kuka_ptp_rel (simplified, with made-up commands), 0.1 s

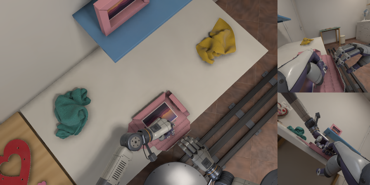R joints -51 20 -20 108 36 45 -32, 265 -180 777, 82 4 -57, 57 3 82, 59, tips 15 9 125, 21 84 125, 4 83 125, -13 85 122, -27 87 109. L joints 47 10 -86 78 110 -39 -42, 342 -186 794, -46 -34 -82, -12 94 -32, 0, tips 21 -44 80, 18 -44 123, 6 -44 74, -10 -40 66, -23 -39 60. Torso joints 720. Base. Camera 390 -26 1816, 18 -16 -97, -67 -75 0

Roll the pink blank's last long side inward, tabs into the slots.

R: PTP_REL {A1 0.66, A2 -0.18, A3 0.14, A4 -0.14, A5 0.19, A6 -0.61, A7 -0.06}
R: GRIP(59.9)
L: PTP_REL {A1 0.04, A2 0.05, A3 -0.01, A4 0.12, A5 -0.03, A6 0.01, A7 0.10}
